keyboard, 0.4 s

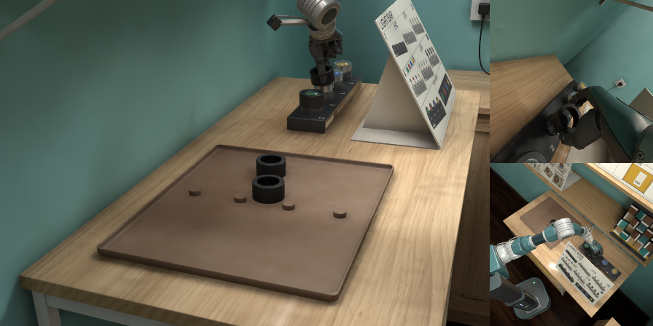R 178 387 1463, 16 98 12, 11 -14 98, 51, tips 15 13 124, 24 80 126, 6 78 125, -10 43 56, -22 41 51. Base. Camera 494, -1 39 92, 100 3 0

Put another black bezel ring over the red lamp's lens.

> d3 f9 w1 k6 j8 x15
